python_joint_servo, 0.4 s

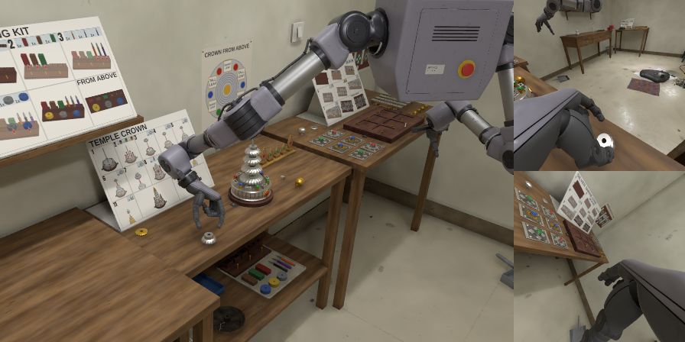R joints -34 8 138 149 63 -155, 308 -283 188, 12 -38 -92, 92 -30 25, 96, tips 15 -12 123, 26 105 124, 5 106 125, -16 106 122, -40 102 103. L joints -18 52 63 83 -95 -107, 80 576 63, -50 5 -87, -4 100 8, 28, tips 15 -17 124, 23 -76 126, 5 -44 74, -11 -40 66, -27 -38 59. Torso joints 660. Base. Camera -1170 741 888, 87 -21 -45, -21 -98 5
right.servo_j([-0.600, 0.138, 2.402, 2.598, 1.101, -2.705])
right.gripper.move(0.096)
right.move_thumb(0.015, -0.012, 0.123)
right.move_index(0.026, 0.105, 0.124)
right.move_middle(0.005, 0.106, 0.125)
right.move_ring(-0.016, 0.106, 0.122)
right.move_little(-0.040, 0.102, 0.103)
left.servo_j([-0.312, 0.903, 1.102, 1.454, -1.657, -1.868])
left.gripper.move(0.028)
left.move_thumb(0.015, -0.017, 0.124)
left.move_index(0.023, -0.076, 0.126)
left.move_middle(0.005, -0.044, 0.074)
left.move_ring(-0.011, -0.040, 0.066)
left.move_little(-0.027, -0.038, 0.059)
torso.move(0.660)
base.move(0.000, 0.000, 0.000)

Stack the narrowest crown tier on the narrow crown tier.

left.servo_j([-0.181, 0.812, 0.930, 1.305, -1.678, -1.961])
left.move_index(0.023, -0.075, 0.126)
left.move_ring(-0.012, -0.040, 0.066)
